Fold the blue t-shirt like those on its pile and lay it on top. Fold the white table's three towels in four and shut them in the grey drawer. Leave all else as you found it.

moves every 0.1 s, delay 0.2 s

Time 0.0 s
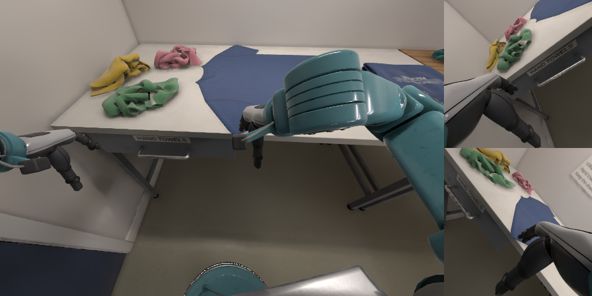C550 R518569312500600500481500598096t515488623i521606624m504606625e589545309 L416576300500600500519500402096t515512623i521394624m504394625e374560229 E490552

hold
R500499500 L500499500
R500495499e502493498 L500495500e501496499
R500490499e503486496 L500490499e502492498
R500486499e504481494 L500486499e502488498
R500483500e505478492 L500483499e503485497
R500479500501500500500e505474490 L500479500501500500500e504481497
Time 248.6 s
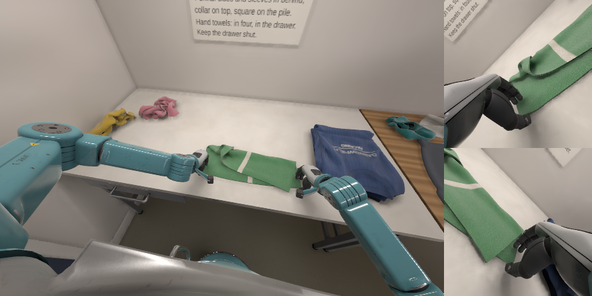C548 R578633321501600507518492598036t515521624i521573625m504572625e602599227 L480633338502600508483508402037t515479625i521427626m504427625e407560305 E510550

R501505500 L500505500
R500503500 L500504500
Lt500499500
hold
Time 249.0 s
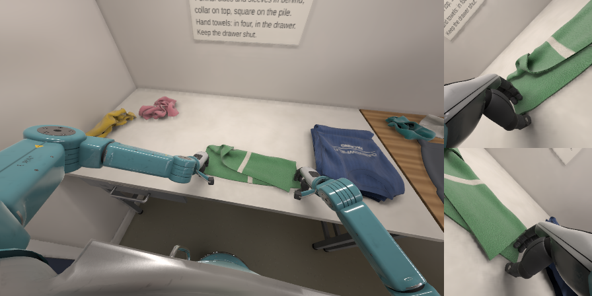C548 R578636321501600507518493598036t515521624i521573625m504572625e601599227 L481636338502600507483507402037t515479625i521427626m504427625e408561305 E510550

hold
Rt500505500i500496500m500495500 Lt500495500i500506500m500504501
hold
Ri500496500m500495500 Li500506500m500504500
Rt500505500i500496500m500495500 Lt501494500i500506500m500506500
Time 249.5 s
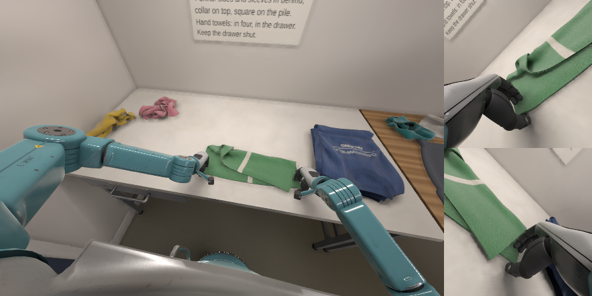C548 R578636322501600507518493598036t515522624i521572625m504572625e601599227 L481636339502600507483507402036t515479624i521428626m504428625e408561305 E510550

Rt500504500i500496500m500495500 Lt501495500i500506500
Rt500504500i500496500m500495500 Lt500494500i500506500m500505500
Rt500504500i500496500m500495500 Lt500494500i500507500m500505500
R500502500t500504500i500495500m500495500 Lt500494500i500507500m500505500
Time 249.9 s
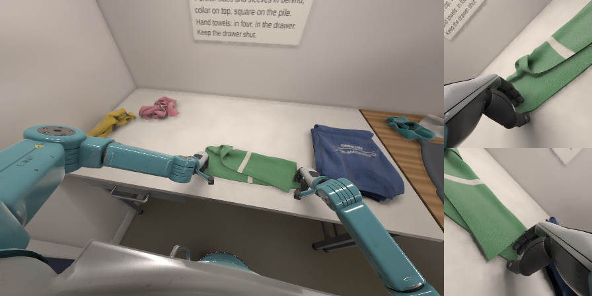C548 R578636322501600507518493598023t515528624i521567625m504565625e601599227 L481636339502600507483507402024t515475625i521436626m504435625e408561305 E510550

Rt500505500i500495500m500495500 Lt500493499i500508499m500505500
Rt500505500i500495500m500495500 Lt500493499i500508499m500505500
Rt500506500i500494500m500495500 Lt500494499i500508499m500505500
Rt500506500i500494500m500494500 Lt500495500i500507499m500505500
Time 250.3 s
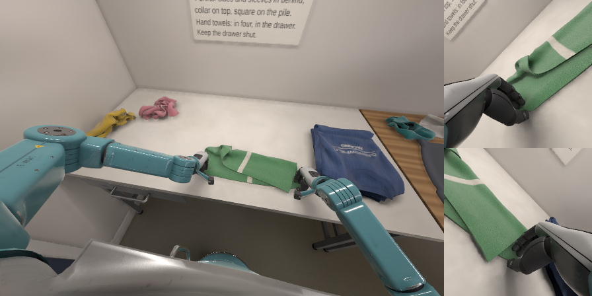C548 R578636322502600507518492598016t515530625i521563626m504560626e601599227 L481636339502600507483508402012t515469625i521443626m504441625e408561305 E510550

Rt500507499i500493499m500494499 Lt500495500i500507499m500505500
Rt500507499i500492499m500494499 L500503498499500501500t500495500i500503499m500505500
Rt499507499i500493499m500494499 Lt500493499m500505500
Ri500494500m500495500 Lt500497499m500506500
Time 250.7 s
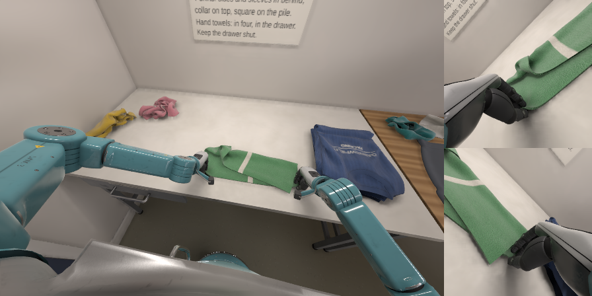C548 R578636322501600508518492598005t516536625i522557626m504554626e601599227 L481636339502600508483508402005t515466625i522448626m504446625e408562305 E510550

Rt499505500i499494499m500495500 Lt501490497i499506498m500503499
Rt499507500i499493499 Lt503476491i498516494m501507496
Rm500496499 Lt505463483i497524488m501510493
Rt501517494i499488496m501494497 Lt506460480i497527486m501512493
